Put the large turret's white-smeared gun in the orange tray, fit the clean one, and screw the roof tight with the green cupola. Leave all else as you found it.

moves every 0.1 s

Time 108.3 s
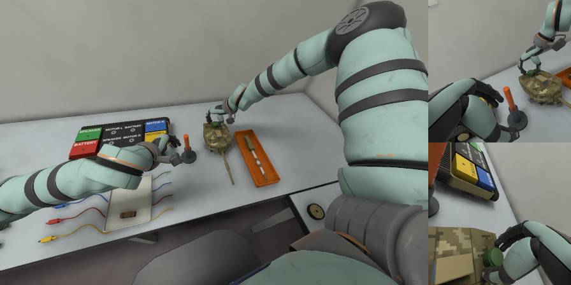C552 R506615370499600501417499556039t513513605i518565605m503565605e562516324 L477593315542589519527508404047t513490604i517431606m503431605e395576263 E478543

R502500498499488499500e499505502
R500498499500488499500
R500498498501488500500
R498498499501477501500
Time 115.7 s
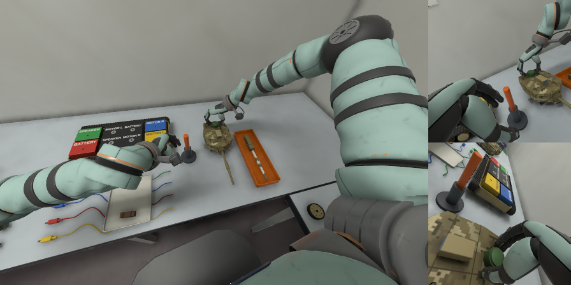C552 R506615370500600500401500513039t513513605i518565605m503565605e563522326 L477593315542589519527508404047t513490604i517431606m503431605e395576264 E478543

R501498499501446500500e494541511
R503499499501451499500t499500500i500495500m500495500
R501498498500460500500t499498500i500496500m500495500
R499498497499470500500i500498500m500496500
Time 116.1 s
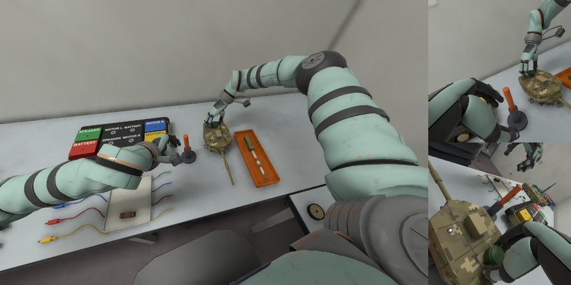C552 R506615370500600501414500449031t513516605i517561605m503559605e556536330 L476593315542589519527508404047t513490604i517431606m503431605e395576263 E478543

R499498497499480500500i500501500m500495500
R500498497500492500500t500504500i500498500m501500500
R500498498500503500500t501509498i500495499m500499499
R501498498500515499500t501514497i500492498m500498498
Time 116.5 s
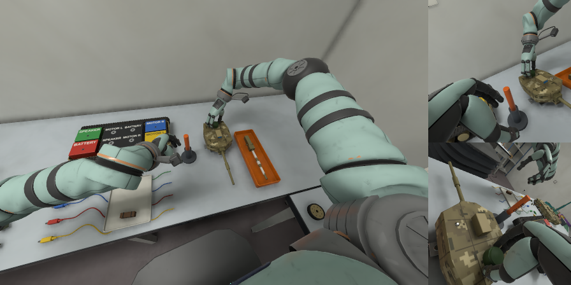C552 R506615369500600500427500432028t513518605i517558605m503557605e553539330 L477593315542589519527508404047t513490604i517431606m503431605e396576263 E478543

R500498498500526500500i500493498
R500498499501537500500t501509498
R500498499501547500500t502510498m500497500
R500498499500552500500t502508499i499494499
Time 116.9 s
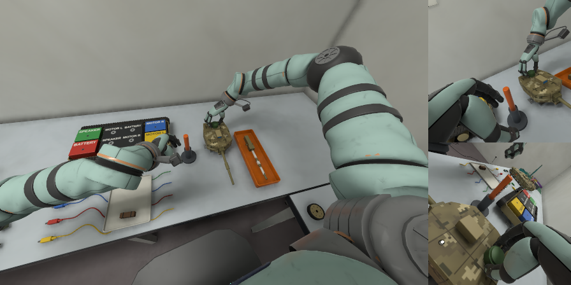C552 R506615370501600500402501479025t512519604i518558605m503557604e565531328 L477593315542589519527508404047t513490604i517431606m503431605e395576263 E478543

R499498499500554500500t502510498
R499498499500546501500t502511497i499492498m501496498
R500498499500530501500t502513497
R500498499500519500500t502515497i500490498m501494499
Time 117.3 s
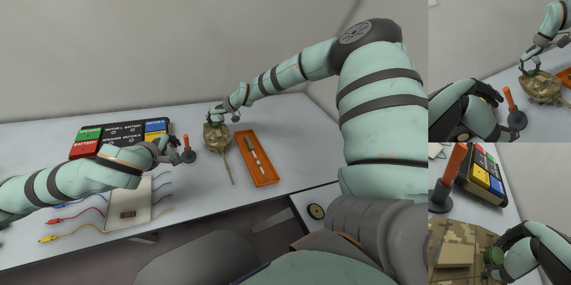C552 R506615370500600500410500543025t512519604i518558605m503556604e566521325 L477593315542589519527508404047t513490604i517431606m503431605e395576263 E478543

R500498498500516499500t502512498i500491498m500495499
R500498498500515500500t502510498i500493498m500496499
R500498499501515500500
R500498499501515500500t503512497i499492498m500495498e491497500
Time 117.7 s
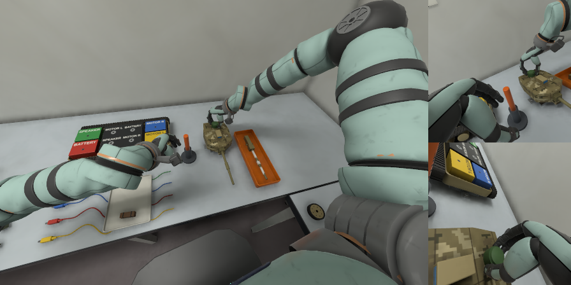C552 R506615370499600500423500563025t512519604i518557605m503556605e561516324 L477593315542589519527508404047t513490604i517431606m503431605e395576263 E478543

R500498499500522500500e496499500
R500498499500538500500t502510498i499493499m500496499e497504502
R500498499500550500500e496511505
R501498499499554500500t501512498i499492498e494521509
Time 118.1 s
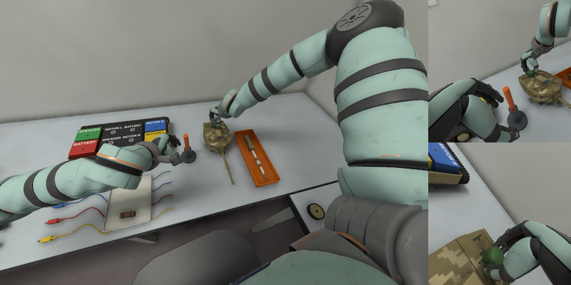C552 R506615370499600501456499590025t513519604i518557605m503556605e560517325 L477593315542589519527508404047t513490604i517431606m503431605e395576263 E478543

R501498499499555500500t501514497e489526510
R501499498500555500500t501515496i499490497m501495498e475522509
R501499498500554499500
R501499498500554499500
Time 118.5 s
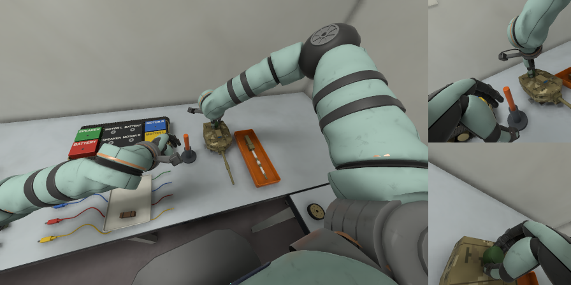C552 R507615370500600499546501589025t513519604i518557605m504556605e551524327 L477593315542589519527508404047t513490604i517431606m503431605e395576263 E478543

R500498498501551499500
R500498498501542500500
R500498498500531500500
R501498498500521500500
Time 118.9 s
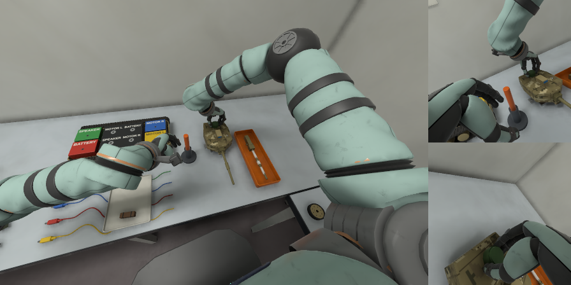C552 R507615370500600500590500543025t513519604i518557605m504556605e537527326 L477593315542589519527508404047t513490604i517431606m503431605e396576263 E478543

R501498498500512500500e486502497
Rt500512498i500491498m500496499
Rt500514497
R500498498500500500500i499490498m500495499
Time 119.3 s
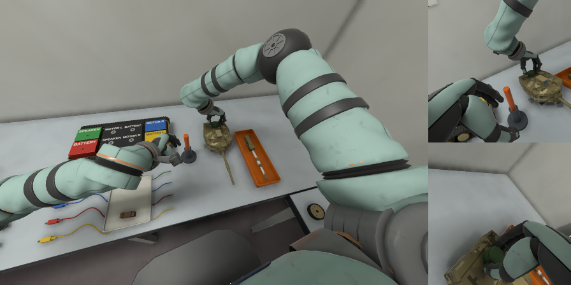C552 R507615369500600500594500533025t513519604i518558605m504556605e533527326 L477593315542589519527508404047t513490604i517431606m503431605e396576263 E478543

Ri499490497m500495498
Ri499489497
Rt501520494i499485495m500493497
Rt501523493i499484495m501492497e493499498
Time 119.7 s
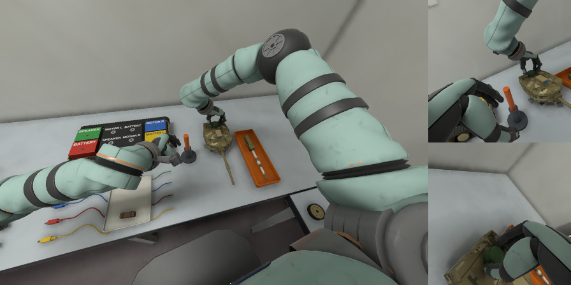C552 R507615369500600500595500532024t513520604i518557605m503556605e533527325 L477593315542589519527508404047t513490604i517431606m503431605e396576263 E478543

Rt501522493e488495495
R500498498500496500500t500511498i499493498m500497499
R500498499500491500500t500499500i499500500m499500500
R500498499500483500500i500501500m500501500e504495500
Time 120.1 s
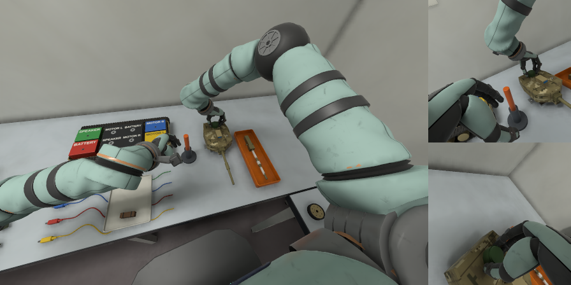C552 R507615370500600500593500536025t514520604i519558605m503556605e531525324 L477593315542589519527508404047t513490604i517431606m503431605e396576263 E478543

R500499499500473500500t499498500i500501500m500502500
R500499499500462501500t499498500i500502500m500502500e529494505
R500498500500453501500t499497500i500503500m500503500
R500498500500448501500t500496500i500506500m500507500
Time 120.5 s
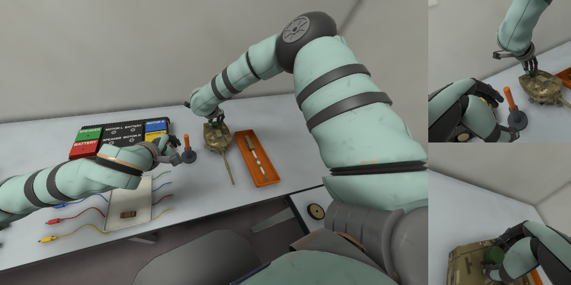C552 R507615370500600500566500575030t513517604i518561606m503559605e542521326 L477593315542589519527508404047t513490604i517431606m503431605e396576263 E478543

R500499499500446501500t500497500
R500499499500445500500i499502500e548502500
R500498499500445500500
R501498499500446501500e537504496
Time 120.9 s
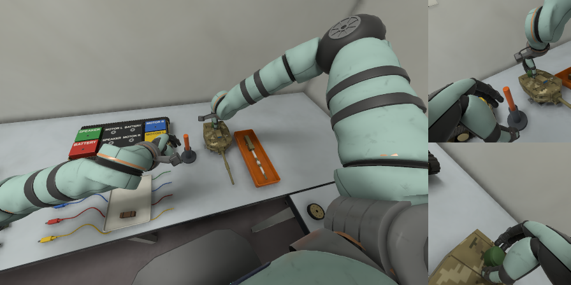C552 R506615370501600500479501598039t513514604i518565606m503565605e562521326 L477593315542589519527508404047t513490604i517431606m503431605e395576263 E478543

R501499499499446501500
R500499499500457501500
R499498499501475501500
R500498499500486500500
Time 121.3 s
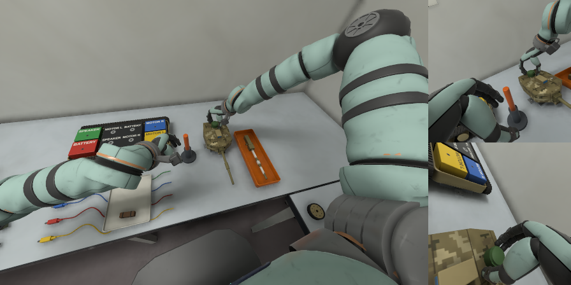C552 R506615369500600500426500567039t513514604i517565606m503565605e565518324 L477593315542589519527508404047t513490604i517431606m503431605e395576263 E478543

R499497500500488501500
R500497500500488501500
R501499498500489500500
R501499498499489499500e498506503
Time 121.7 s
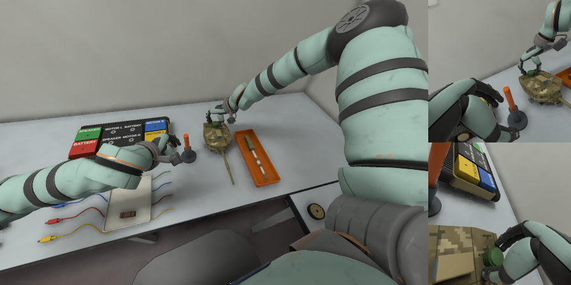C552 R506615370499600500415499553039t513514604i517565606m503565605e561516324 L477593315542589519527508404047t513490604i517431606m503431605e395576263 E478543

R501499498499488499500
R501499499500488499500
R499498499501478500500e502513505
R497497499501461501500e507526508 Le500500500
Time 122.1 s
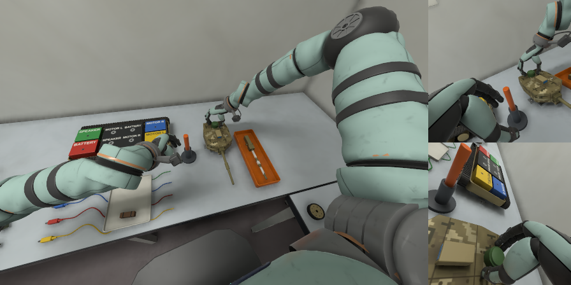C552 R506615370500600500405500530039t513514604i517565606m503565605e562519325 L477593315542589519527508404047t513490604i517431606m503431605e395576263 E478543

R499499499500450501500t499506500i500494500m500495500e505538510
R502500499500447500500e494543512
R503499499500451499500t499501500i500494500m500495500
R501498498500459499500i500494500m500495500
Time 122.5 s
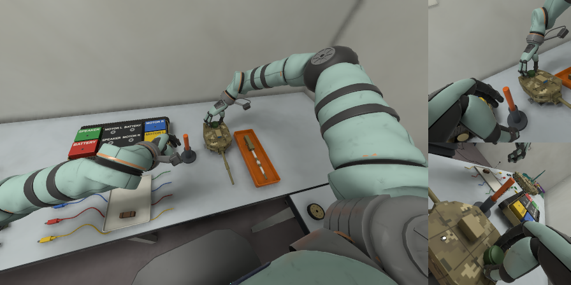C552 R506615369500600500410500456030t513517605i517560606m503561605e559534329 L476593315542589519527508404047t513490604i517431606m503431605e395576263 E478543

R499498497500469500500i500499500m500495500
R499498497500480500500m500495500
Ri500500499m500495500
R500498498500503500500t500502500i500497500m500499500
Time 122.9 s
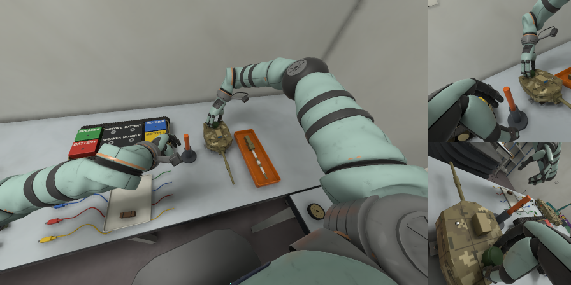C552 R506615369500600500429500430029t512515605i517559606m503556606e552539330 L477593315542589519527508404047t513490604i517431606m503431605e396576263 E478543

R500498498500513500500t501511498i500492498m501497498
R501498498500522500500t502520495i500486496m501495497
R500498498500532500500t503522494i500485495m501492497
R500498499500541500500t504523493i499485495
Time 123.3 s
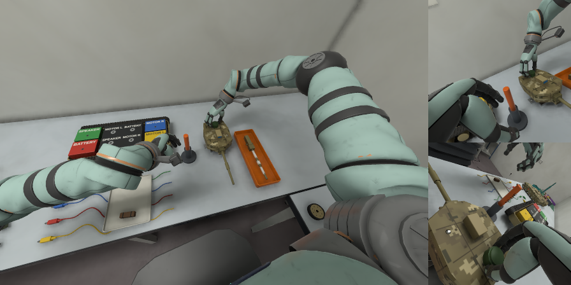C552 R506615369500600500414500449025t511518604i518556605m504555605e560534329 L477593315542589519527508404047t513490604i517431605m503431605e396576263 E478543

R500498499500546500500m500492497
R500498498500547500500
R500498498500544501500
R500498498500537501500
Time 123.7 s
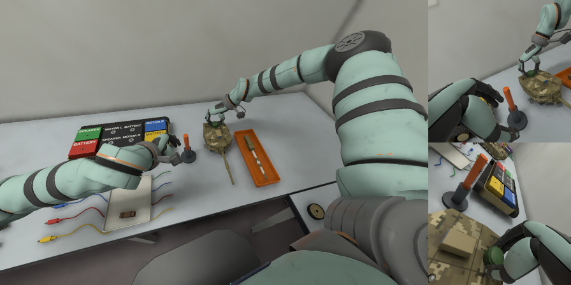C552 R506615370500600500402500522024t511519604i517556605m503555605e568524326 L477593315542589519527508404047t513490604i517431606m503431605e395576263 E478543

R501498498500527500500
R500498498500518500500
R500498498500510500500
hold
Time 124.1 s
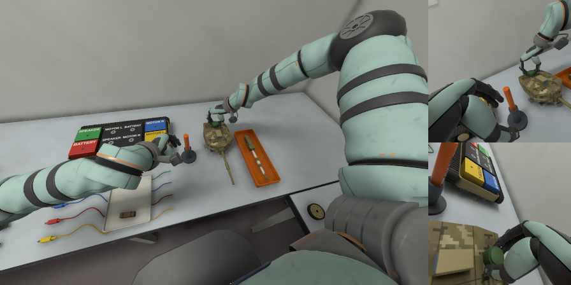C552 R506615370500600500413500549024t511519604i517556605m503555605e565519324 L477593315542589519527508404047t513490604i517431606m503431605e395576263 E478543

hold
R500498498500506500500
R500498498500512500500
R499497498500513500500
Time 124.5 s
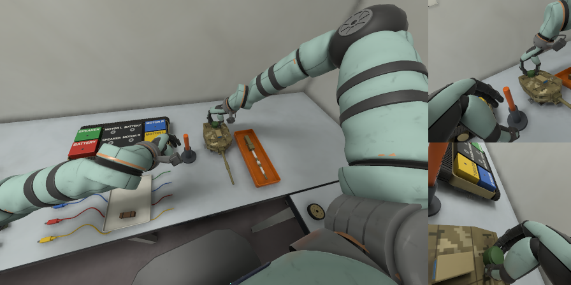C552 R506615370500600500418500557024t512519604i517556605m503555605e563517324 L477593315542589519527508404047t513490604i517431606m503431605e395576263 E478543

R499497498500519500500e489494499
R500497499500535500500e491497500
R500498499500549499500t506523493e496506503
R500498498500553499500e498517507
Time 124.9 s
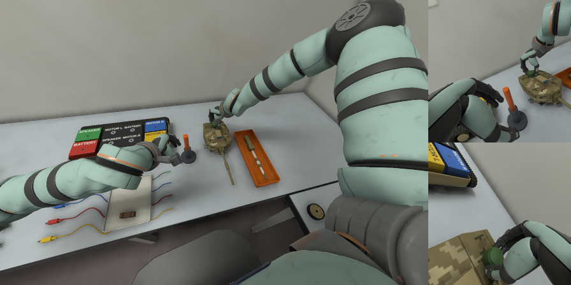C552 R506615370499600500455499589024t511518604i517556605m503555605e560516324 L477593315542589519527508404047t513490604i517431606m503431605e395576263 E478543

R501498498500554499500e494521509
R501498497500554499500e483522509
R500498497500553500500
R500498497500553500500
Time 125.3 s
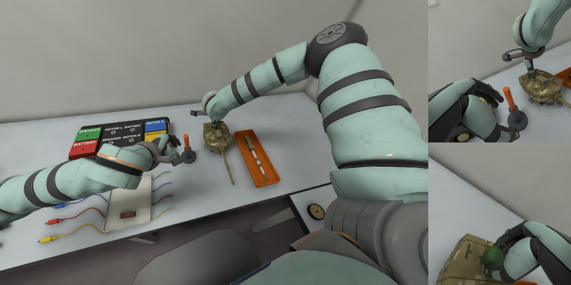C552 R507615370499600500533500594024t509519604i518556605m503555605e554524327 L477593315542589519527508404047t513490604i517431606m503431605e395576263 E478543

R500498497500549499500
R499498497500539499500t511523494i499484495
R499498498500525500500
R499498498500512500500t513522493
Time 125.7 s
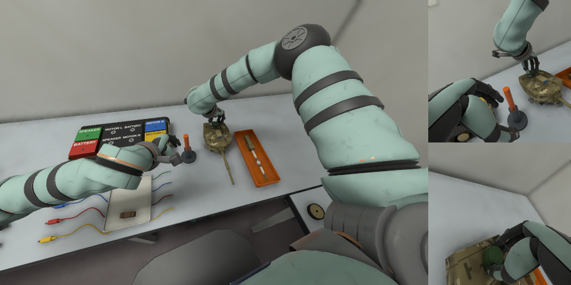C552 R507615370500600500579500561022t507521604i519556605m503555605e540525327 L477593315542589519527508404047t513490604i517431606m503431605e395576263 E478543

hold
hold
R499497499t508513497i498489497m500496499
Rt501502500i499498500m500499500
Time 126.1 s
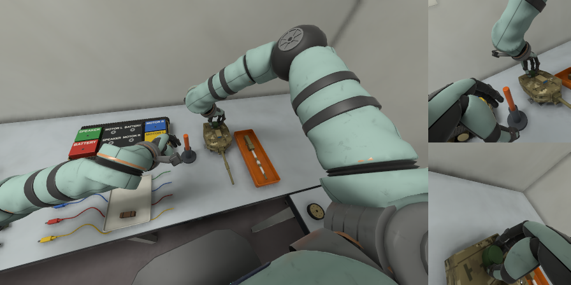C552 R507615370500600500581500559022t508521604i520557606m503554605e539525327 L477593315542589519527508404047t513490604i517431606m503431605e395576263 E478543

Rt500499500i500501500m500501500
Rt500499500i500501500m500501500
Rt501498500i500502500m500502500
Rt500498500i500502500m500502500
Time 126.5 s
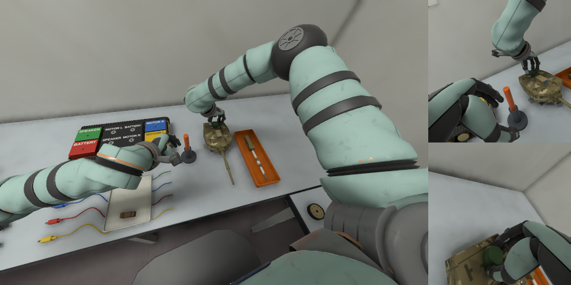C552 R507615369500600500581500559027t507519604i520559606m503557605e540525327 L477593315542589519527508404047t513490604i517431606m503431605e395576263 E478543

Rt502493500i499507499m500508499
Rt503492500i499508499m501512499
R500498499t504494501i498506500m500509500
Rm500504500
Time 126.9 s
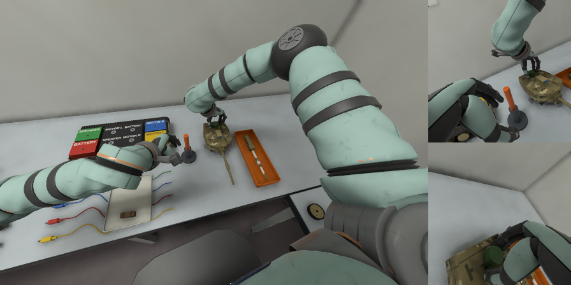C552 R507615369500600500581500559043t510511604i519567605m504568605e540525327 L477593315542589519527508404047t513490604i517431606m503431605e396576263 E478543

R500495499t502499500
R501485499
R506476499502500500500
R520472501505499500500t501500500
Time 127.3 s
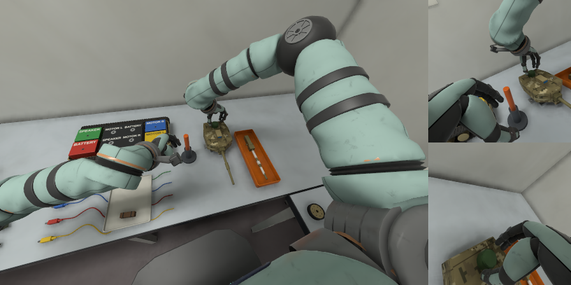C552 R508609370500600501581500559045t512511604i518568606m503568605e542521326 L477593315542589519527508404047t513490604i517431606m503431605e396576263 E478543

R535473502507498500500
R547478503508498500500
R553484503508498501500e555496495
R555489501508498501500e566507493
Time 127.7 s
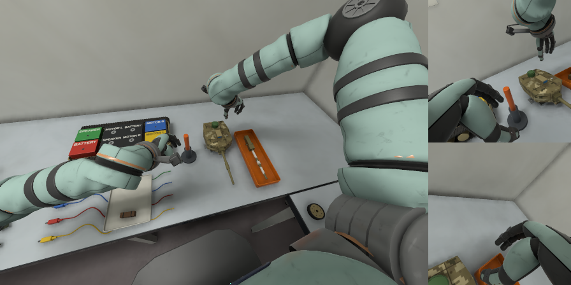C552 R526600372498599513579493561045t513511604i518568606m503568605e561514323 L477593315542589519527508404047t513490604i517431606m503431605e396576263 E478543

R555492499509498500500e568516489
R551493496509498501500e566524484
R547494493509498501500e561527479
R536497489508498501500e554536478
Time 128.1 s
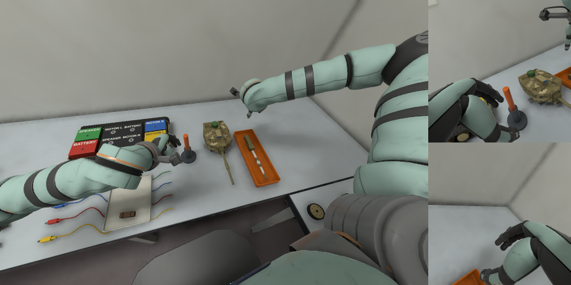C552 R549597371496597526577486563045t513511604i518568606m503568605e591522315 L476593315542589519527508404047t513490604i517431606m503431605e395576263 E478543

R526497486508499501500e545541479
R524497486508500501500e536536478
R523497486508500501500e531525476
R519498484507499501500e524517477
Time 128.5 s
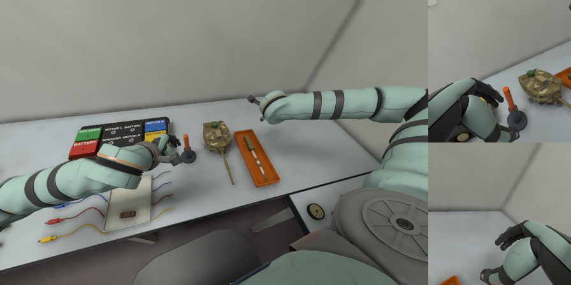C552 R560596366494593537576480561045t513511604i518568606m503568605e609537304 L476593315542589519527508404047t513490604i517431606m503431605e395576263 E478543

R516497482507499501500e523517476
R514497482506499501500e521519476
R515496482506500502500e518517475
R516496481506500502500e517512474 Le500501500
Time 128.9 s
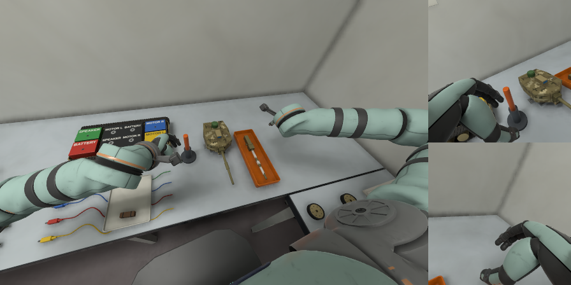C552 R567595359491588546576476561045t513511604i518568606m503568605e618542293 L476593315542589519527508404047t513490604i517431606m503431605e395576263 E478543

R518495484506500501500e513500475
R520495488505500501500e510490476
R516496491e507491482 Le499497501
hold
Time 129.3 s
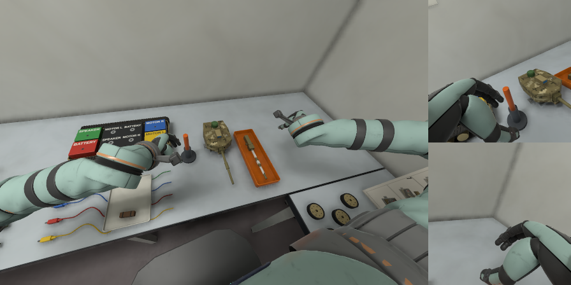C552 R574593354490585552576473559045t513511604i518568606m503568605e623540283 L476593315542589519527508404047t513490604i517431606m503431605e395576264 E478543

hold
hold
hold
hold
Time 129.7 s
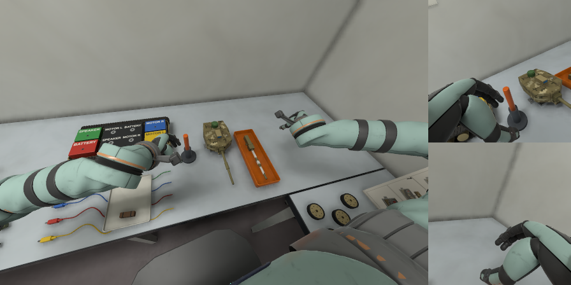C552 R575593354490585552576473559045t513511604i518568606m503568605e623540282 L476593315542589519527508404047t513490604i517431606m503431605e395575263 E478543

hold
hold
hold
hold
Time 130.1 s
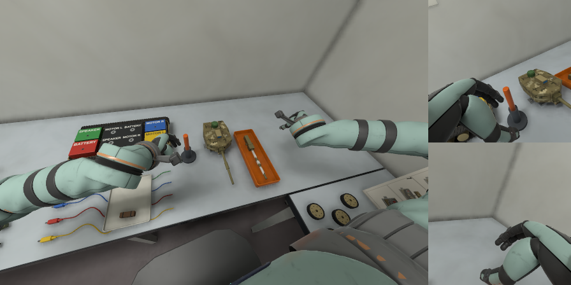C552 R575593354490585552576473559045t513511604i518568606m503568605e623540283 L476593316542589519527508404047t513490604i517431606m503431605e395575264 E478543

hold
hold
hold
hold
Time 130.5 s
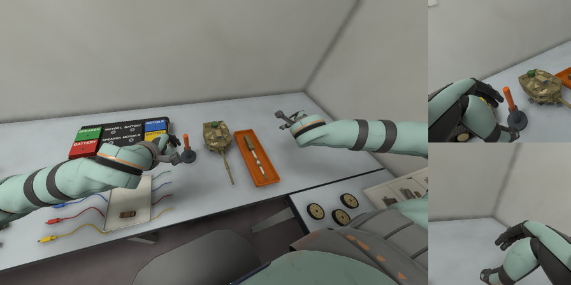C552 R575593354490585552576473559045t513511604i518568606m503568605e623540283 L476593316542589519527508404047t513490604i517431606m503431605e395575264 E478543

done
